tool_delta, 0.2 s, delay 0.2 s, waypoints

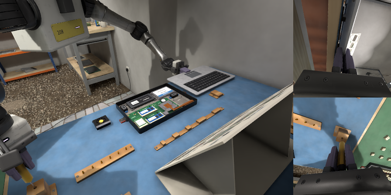R -289 284 197, 2 100 -4, -44 -3 -90, 17. L 219 394 877, 55 0 -83, 0 -100 0, 5. Base. Camera 406, -4 54 84, 100 7 0

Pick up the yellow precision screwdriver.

R500500481500500500483 L500501500500500500496 B500500500
